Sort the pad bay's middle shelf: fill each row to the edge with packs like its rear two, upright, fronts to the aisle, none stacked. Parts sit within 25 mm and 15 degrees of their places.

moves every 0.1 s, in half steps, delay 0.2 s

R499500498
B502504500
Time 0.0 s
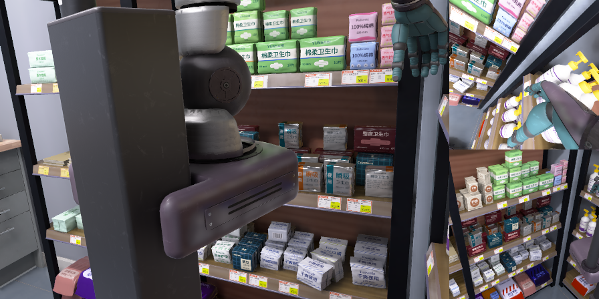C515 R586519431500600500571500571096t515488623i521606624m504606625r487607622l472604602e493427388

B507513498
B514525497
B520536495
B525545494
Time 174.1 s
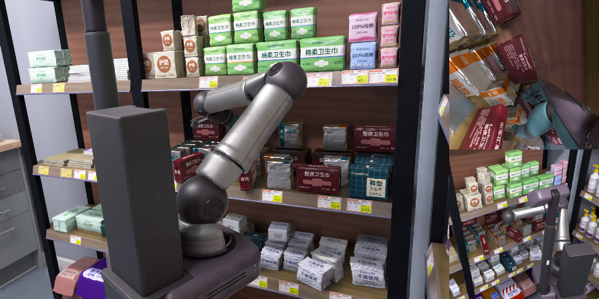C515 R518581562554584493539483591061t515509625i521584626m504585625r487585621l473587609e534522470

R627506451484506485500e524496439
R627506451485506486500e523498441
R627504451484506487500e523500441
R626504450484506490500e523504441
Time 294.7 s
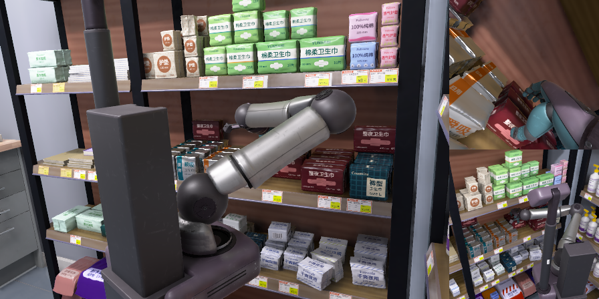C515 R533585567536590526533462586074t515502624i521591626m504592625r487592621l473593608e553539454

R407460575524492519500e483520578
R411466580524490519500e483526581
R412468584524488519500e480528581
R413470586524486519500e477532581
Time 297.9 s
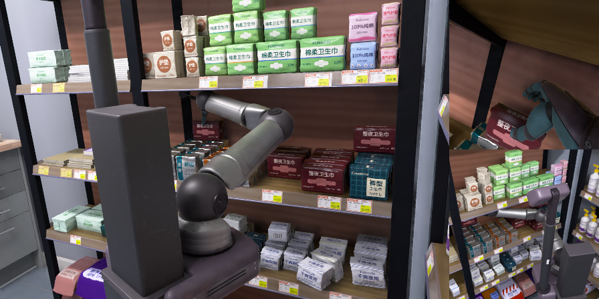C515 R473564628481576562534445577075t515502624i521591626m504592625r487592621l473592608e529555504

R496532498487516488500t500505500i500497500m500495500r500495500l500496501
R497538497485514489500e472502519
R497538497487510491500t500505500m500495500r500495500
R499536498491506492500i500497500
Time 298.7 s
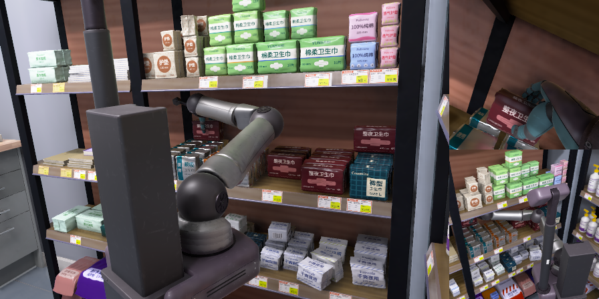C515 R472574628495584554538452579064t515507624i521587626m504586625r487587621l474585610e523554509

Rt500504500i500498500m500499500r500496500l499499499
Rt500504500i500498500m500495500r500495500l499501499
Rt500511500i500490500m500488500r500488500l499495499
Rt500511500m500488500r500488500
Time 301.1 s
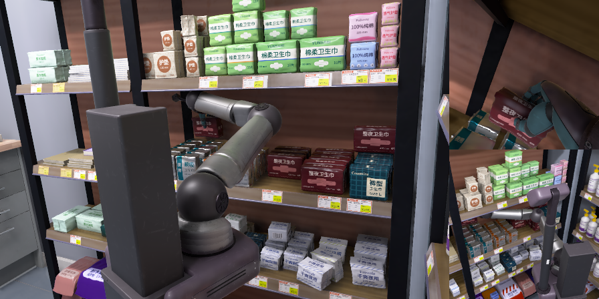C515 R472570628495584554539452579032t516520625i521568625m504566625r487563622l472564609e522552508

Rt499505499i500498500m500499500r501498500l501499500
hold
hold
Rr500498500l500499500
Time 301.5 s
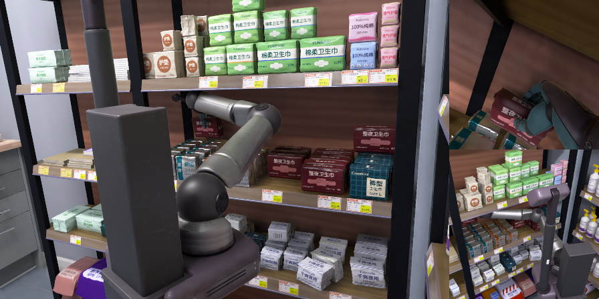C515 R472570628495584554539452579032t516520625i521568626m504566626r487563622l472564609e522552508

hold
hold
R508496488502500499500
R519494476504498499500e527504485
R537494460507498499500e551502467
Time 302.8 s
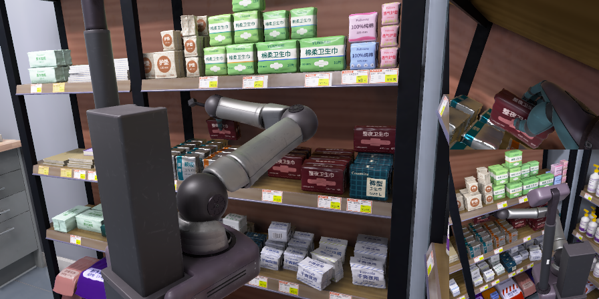C515 R493569606495579562534443575031t516520625i521567626m504566626r487562622l473563609e548552482

R584492393
R584492393500500497500
R582492393500502497500
R580490391
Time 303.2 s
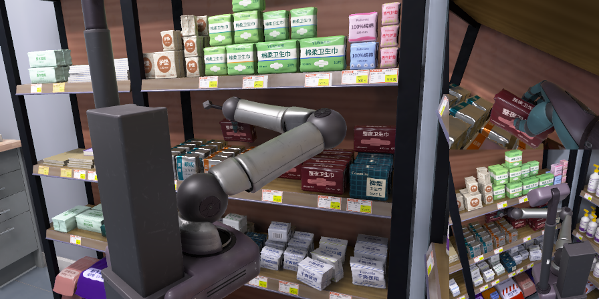C515 R507568588495577563532441574031t516520625i521567626m504566626r487562622l473563609e558552461

R580492391499504498500e519506360
R579492389499504498500
R576494392497504497500
R568502399
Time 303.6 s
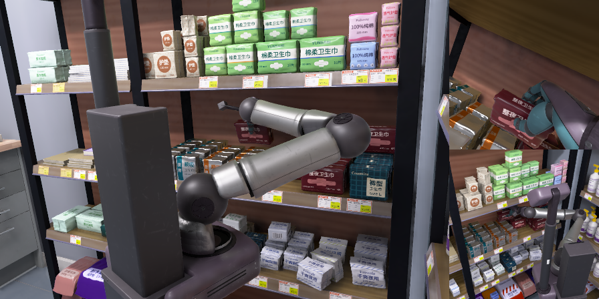C515 R521567570497577563533441574031t516520625i521567626m504566626r487562622l473563609e561553437

R560514411496502498500
R546532428
R534548444496500501500
R521570460497498503500
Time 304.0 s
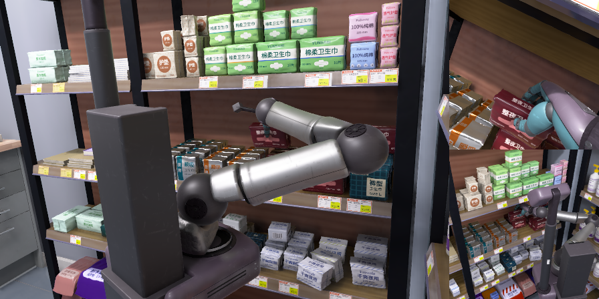C515 R532568553499578562533442574031t516520625i521567626m504566626r487562622l473563609e559555416

R513586473497496503500
R506590482497496503500
R501584492
R497572497498496501500
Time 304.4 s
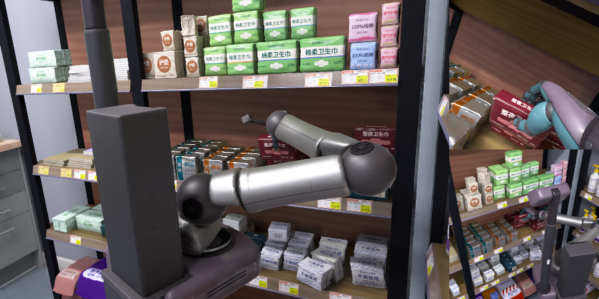C515 R536580546497579561533443575031t516521625i521567626m504566626r487562622l473563609e560565409

R498560501
R500546506497498500500
R501536510
R504528510
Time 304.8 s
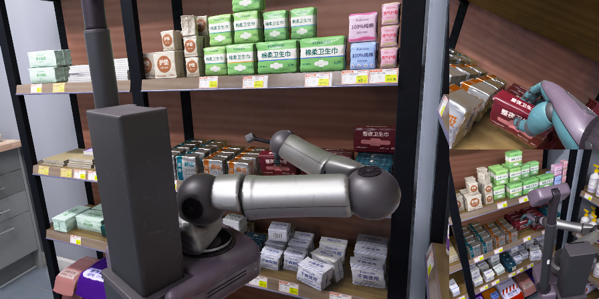C515 R536593546495580560532444576031t516521625i521567626m504566626r487562622l473563609e561574410

R504522510500500500500
Rt499500500i500504500m500505500r500505500l499506501
Rt499493500i500512500m500514500r500514500l500514501
Rt499487500i500518500m500515500r500519500l500522500
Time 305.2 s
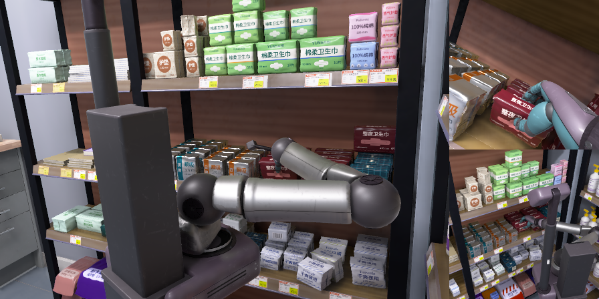C515 R537598548495580559532445577031t516521625i521567626m504566626r487563622l472563609e562578411

Rt499487500m500515500r501515499l500516500
Rt500492500r500512499l501509499
Rl500505499
hold
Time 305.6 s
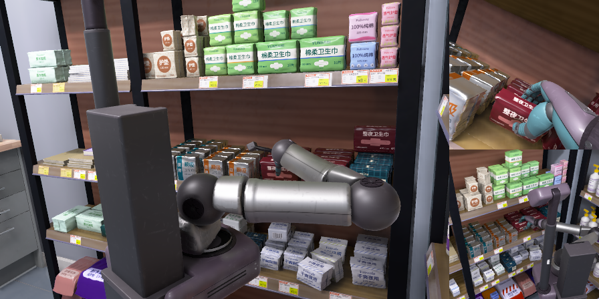C515 R537598548495580560532445577060t515508625i521585626m504583626r488582622l472585610e562578412

hold
Rl500501500
hold
hold
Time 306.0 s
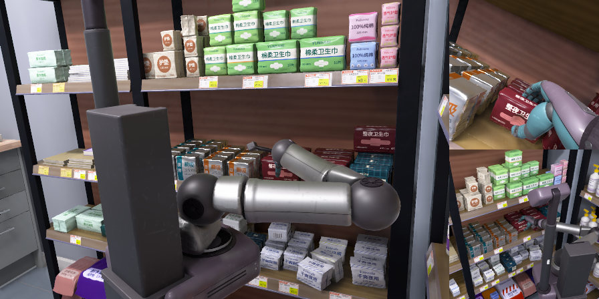C515 R537598548495580559532445577064t515507625i521586626m504586626r487587622l472589609e562578412

hold
hold
R497500500
hold
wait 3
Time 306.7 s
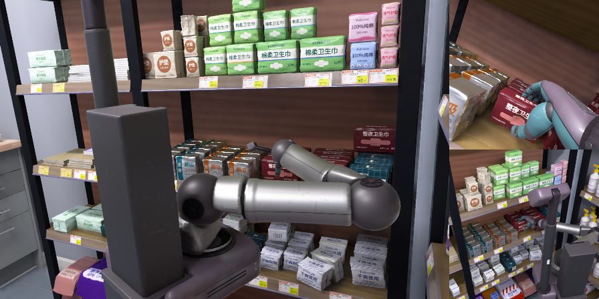C515 R537598548495580559532445577064t515507625i521586626m504586626r487587621l472589609e562578412

R499488498
R499478498t500495500i500506500m500506500r500505500l500505498
R503466497500502497500
R510460494498504494500
R528454486495508488500r500502500
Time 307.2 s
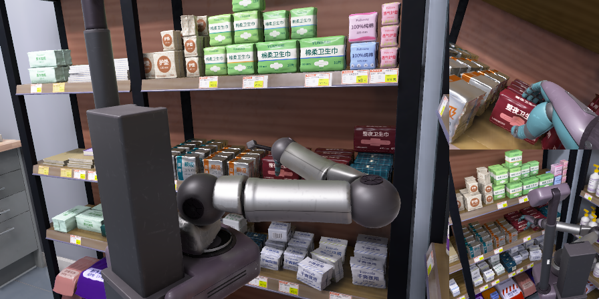C515 R537595548496580560532445577072t515503625i521590626m504590626r487590622l473591609e562575412

R544448481493514482500
R564442473489520475500
R578438475486524472500
R594438480485526468500
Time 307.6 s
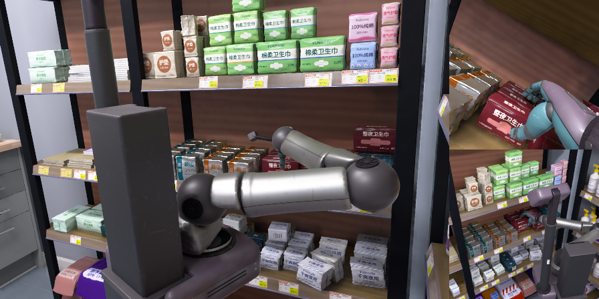C515 R544587545507582556532445577075t515502625i521591626m504592626r487592622l473591608e559564409

R600440487486528465500
R608446497486528462500
R612452501486530462500
R615458504486530462500
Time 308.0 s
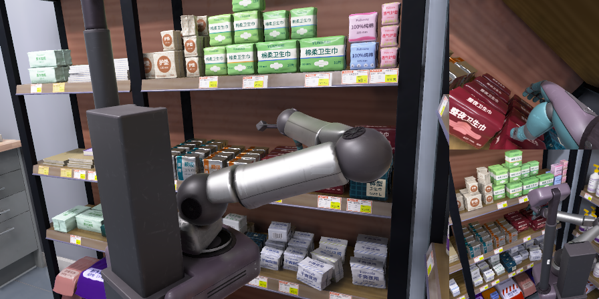C515 R562577542531583546534445577075t515502625i521591626m504592626r487592622l473591608e555549409

R616460506487528461500
R620462505487528461500
R622464503486528462500
R622468503486528465500
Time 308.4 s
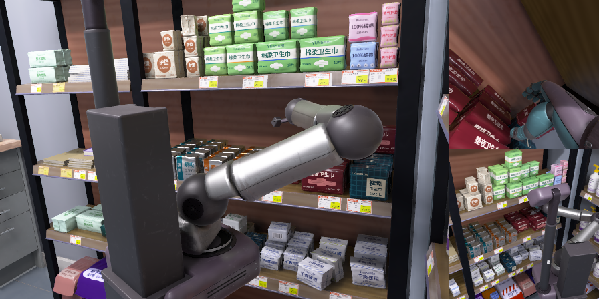C515 R583571542555577532534444576075t515502625i521591626m504592626r487592622l473591608e553541415

R618470501485526468500
R603474500487522469500
R588480501488518474500e507500539
R565488499491514481500e508506530
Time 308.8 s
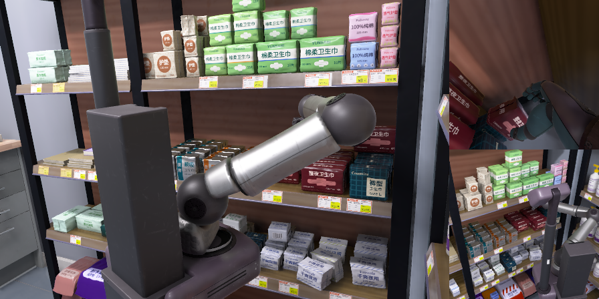C515 R604565542573567515535445575075t515502625i521591626m504592626r487592622l473591608e553538423

R547492499492510488500e507506523
R526496499
R511496498
hold
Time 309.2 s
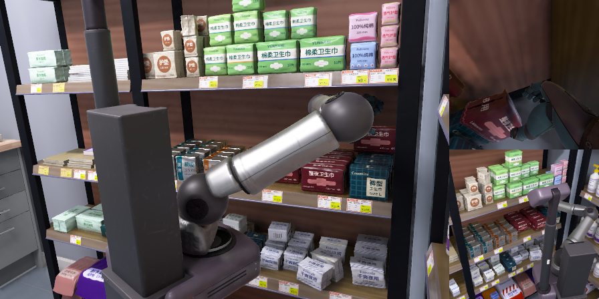C515 R614564541579561507536446576075t515502625i521591626m504592626r487592622l473591608e554538427

hold
hold
R499506498500496506500
R500512497499492511500
R502526496500490516500
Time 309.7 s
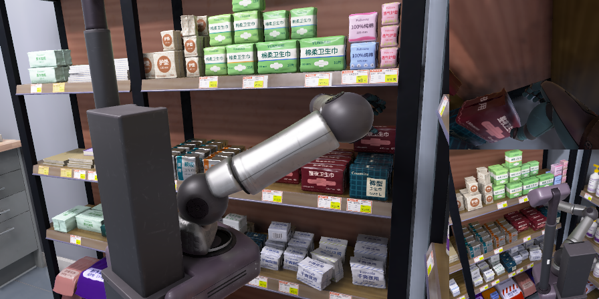C515 R614564541578562507536446577075t515502625i521591626m504592626r487592622l473591608e554538427

R502536496502490517500t500503500i500497500m500495500r500495500l500497501
R500542497502490517500
R500542497500492516500i500497500r500495500
R499538498499494511500t500503500i500497500m500497500
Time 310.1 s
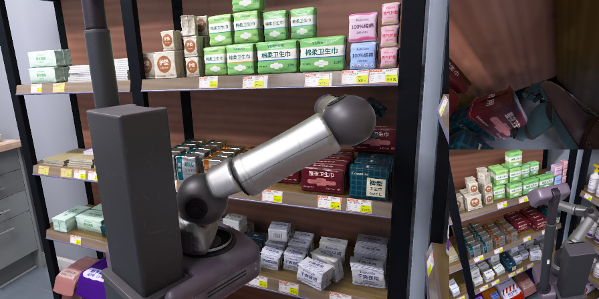C515 R614570541572568511536449578070t515504625i521589626m504588626r487588622l473588609e555540425

R499532498i500497500
R499520498500498503500t500503500
Rt500499500i500501500l499504499
Rt500504500i500498500m500498500l499503499
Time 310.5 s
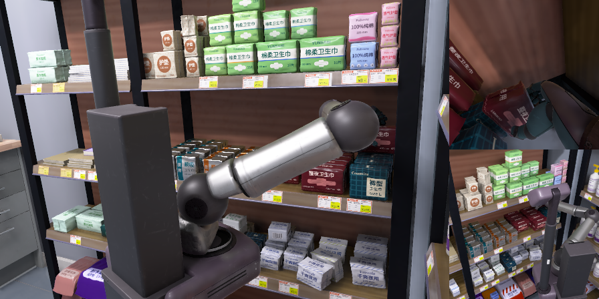C515 R614576541568572513536451579065t515506625i521586626m504585626r487586622l473587610e556542424

Rt500500499i500500499m500499500r500494500l499495499
Rt500505500i500497500m500498500l500493500
Rt500507500i500492500m500490500r500490500l500492500
Rt500512500i500487500m500488499r500489500l500490500
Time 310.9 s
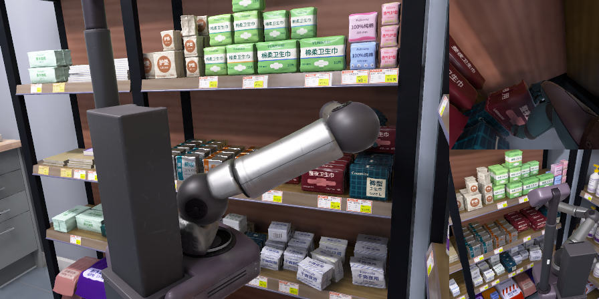C515 R614576541568572513536451579062t515508624i521585625m504584626r487582622l473583609e556543424

Rt500511500i500488500m500489500r500495500l500495500
Rt500509500i500495500r500495500l500496500
Rt500504500i500497500m500497500r500497500l500498500
Rt500505500
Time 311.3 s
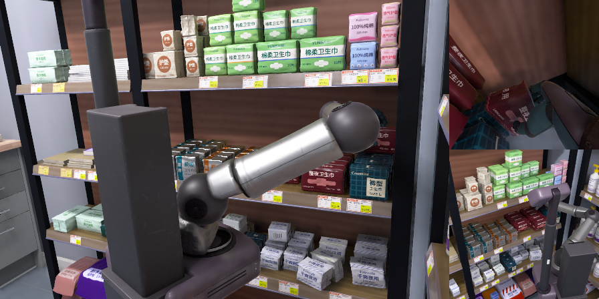C515 R614576541568572513536451579041t515517625i521573626m504573626r487575622l473576609e556543424

Rt500504499m500497499r500492500l500493500
Rt500509498i500495499m500496499l500493500
Rt500514498i500493499m500495499r500493500l500494500
Rt500514498i500493499
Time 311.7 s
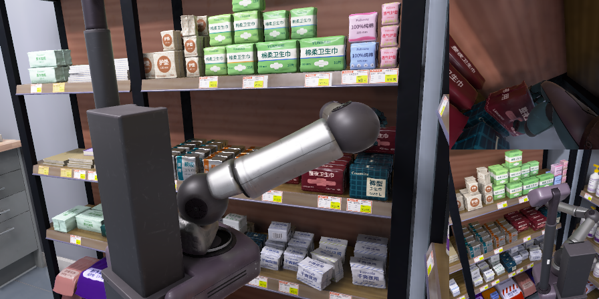C515 R614576541568572513536451579039t516518625i521572625m504571625r487570622l473570609e556543424

Rt500513498m500496499r501496499l500498500
R497488500t500510498i500495499r501495499l500498500
R497478500t499507499i500497500l500497500
R497470500t499505499m500498500
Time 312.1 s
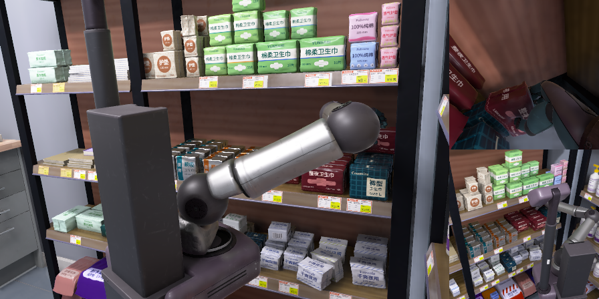C515 R614576541568572513536451579030t516523624i521568625m504568625r487567622l473567609e556542424

R499470498t499504499i500499500r500496500
R499478498t499504499i500498500l500499500
Rt499504500
Rt499504500i500499500r500497499
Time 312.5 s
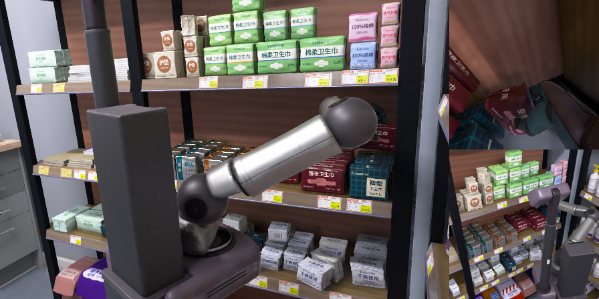C515 R614571541568572513536451579031t516521625i521568625m504567625r487565622l473564609e554540424

hold
Ri500499500m500498500r500497499l500499500
hold
hold
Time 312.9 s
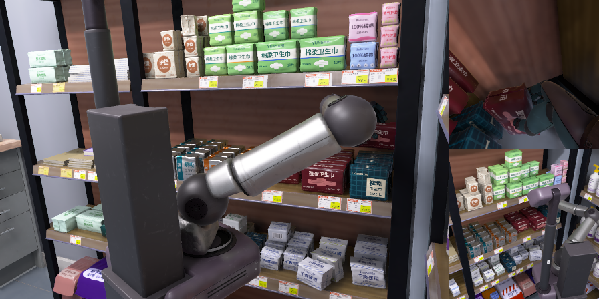C515 R614571541568572513536451579032t516520625i521568626m504567625r487563622l473564609e554539424

R489496496i500498500r500497499l500499500
R478494496
R456494495e496496493
R438494495
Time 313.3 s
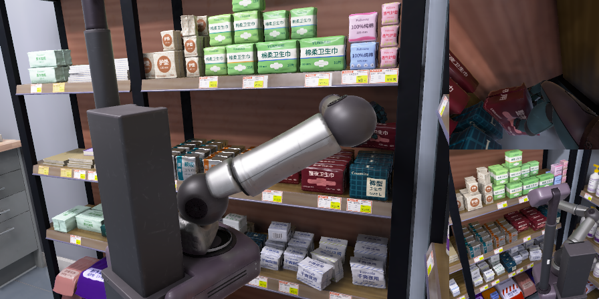C515 R613571541568572513536451579032t516520625i521567626m503566626r487563622l473562609e554539423

R414496495r500497500
R394496494500498500500
R380498493
R374498492
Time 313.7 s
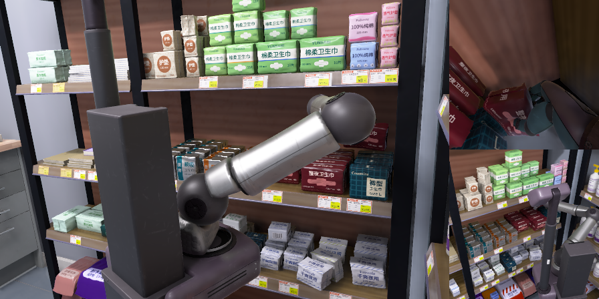C515 R600570541568572514536451579032t516520625i521567626m503566626r487562622l473562609e552537422

R372498492500498500500l500499500e483474504
R370498491
R370500491501498502500m501498499
R372498489
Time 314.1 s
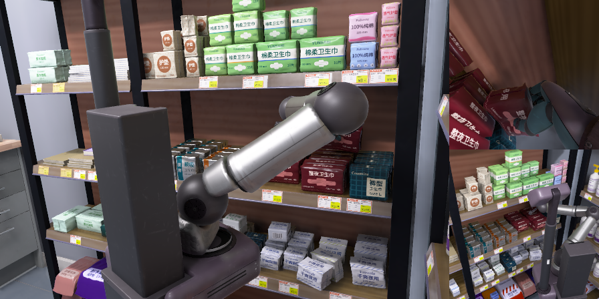C515 R579570540568572515535451579032t516520625i521567626m503566626r487562622l473562609e549532422

R372498489503498500500
R372498486m500498500e482468531
R372500484502498499500e480470535
R375502481502498499500e480470541
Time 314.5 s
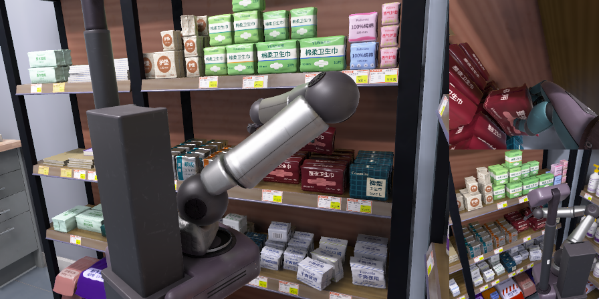C515 R557570539568572516534449579031t516520625i521567626m504566625r487562622l473561609e545526426

R385508477502496499500t499506499i500498499
R402516476
R424530479
R442544482502500499500
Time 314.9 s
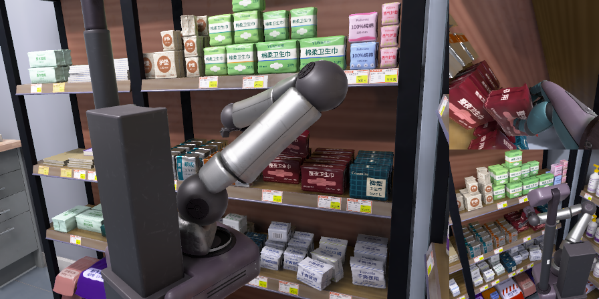C515 R538571536568571518532448579031t516520625i521566625m504565626r487562622l473561609e542521432

R458562488502502499500
R474578494
R484582500502504499500e507514581
R493578504
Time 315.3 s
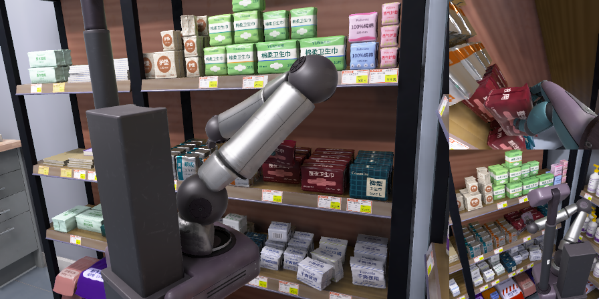C515 R530581534569570519532447579031t516520625i521566625m504565626r487561622l473561609e540519441

R497568505
R500556506
R502544506
R504536507
